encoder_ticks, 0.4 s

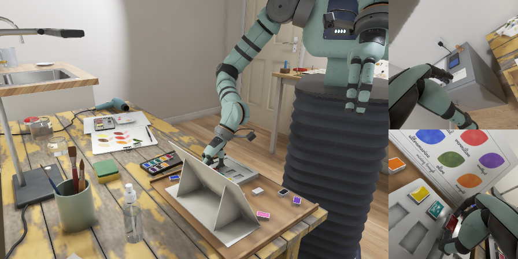R joints 5 41 -32 98 20 -73 91, 404 -332 770, 1 -1 -100, 89 -45 2, 17, tips 14 19 90, 14 59 91, 5 38 53. L joints 68 16 -41 81 65 -116 93, 566 -3 1090, 0 0 -100, -100 0 0, 81, tips 13 10 103, 18 -89 104, 3 -89 105. Torso joints 341. Base. Camera 1067 -34 1209, -81 -44 -37, -48 88 -1
2106,2514,1685,3166,2275,1218,3088,17,14,19,90,14,59,91,5,38,53,2824,2225,1580,2975,2793,730,3111,81,13,10,103,18,-89,104,3,-89,105,341,0,0,2048

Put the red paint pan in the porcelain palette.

2106,2514,1685,3164,2275,1219,3087,23,13,15,90,13,64,91,5,37,53,2824,2225,1580,2975,2793,730,3110,81,13,10,103,18,-89,104,3,-89,105,341,0,0,2048
